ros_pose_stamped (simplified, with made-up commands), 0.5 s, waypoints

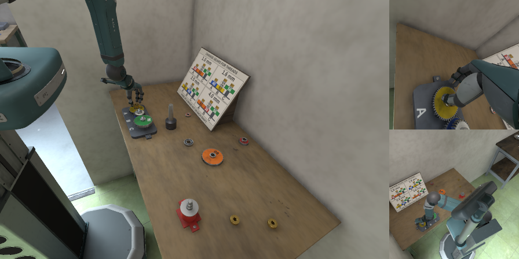R 321 396 55, 0 0 -100, 58 81 0, 31, tips 19 20 124, 24 66 125, 6 67 125. Base. Camera 373 -461 571, 24 73 -64, 97 -25 8
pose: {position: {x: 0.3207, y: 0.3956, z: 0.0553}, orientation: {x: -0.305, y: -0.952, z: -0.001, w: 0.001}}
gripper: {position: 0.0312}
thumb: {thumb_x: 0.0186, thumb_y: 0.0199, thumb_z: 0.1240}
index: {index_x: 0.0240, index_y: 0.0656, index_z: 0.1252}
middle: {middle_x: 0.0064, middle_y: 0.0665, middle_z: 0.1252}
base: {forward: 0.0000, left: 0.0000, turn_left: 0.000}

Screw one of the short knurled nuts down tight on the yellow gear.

pose: {position: {x: 0.3302, y: 0.4064, z: 0.0552}, orientation: {x: -0.278, y: -0.961, z: 0.002, w: -0.018}}
gripper: {position: 0.0263}
thumb: {thumb_x: 0.0125, thumb_y: 0.0251, thumb_z: 0.1227}
index: {index_x: 0.0239, index_y: 0.0651, index_z: 0.1252}
middle: {middle_x: 0.0064, middle_y: 0.0670, middle_z: 0.1255}
